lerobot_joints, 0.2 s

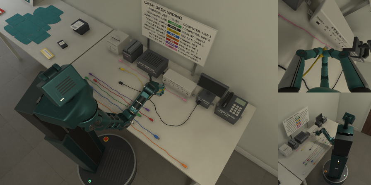R joints -58 23 102 27 -92 68, 354 486 89, 54 51 -67, 84 -39 38, 4, tips 0 -15 151, 2 1 145, -13 8 152. Torso joints 595. Base. Camera 440 -305 1292, -17 50 -85, 96 28 -3
{"j1.pos": -58.3, "j2.pos": 22.7, "j3.pos": 102.2, "j4.pos": 26.6, "j5.pos": -92.0, "j6.pos": 68.5, "grip.pos": 3, "thumb_x.pos": 0.0, "thumb_y.pos": -14.7, "thumb_z.pos": 151.2, "index_x.pos": 1.7, "index_y.pos": 1.0, "index_z.pos": 144.8, "middle_x.pos": -13.0, "middle_y.pos": 7.5, "middle_z.pos": 151.6, "t1.pos": 594.6, "forward.pos": 0.0, "left.pos": 0.0, "turn_left.pos": 0.0}

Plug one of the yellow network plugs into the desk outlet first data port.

{"j1.pos": -57.7, "j2.pos": 24.4, "j3.pos": 98.5, "j4.pos": 31.8, "j5.pos": -94.4, "j6.pos": 60.5, "grip.pos": 0, "thumb_x.pos": -1.0, "thumb_y.pos": -0.6, "thumb_z.pos": 143.2, "index_x.pos": 0.1, "index_y.pos": -1.1, "index_z.pos": 143.4, "middle_x.pos": 3.0, "middle_y.pos": -7.5, "middle_z.pos": 138.6, "t1.pos": 594.7, "forward.pos": 0.0, "left.pos": 0.0, "turn_left.pos": 0.0}
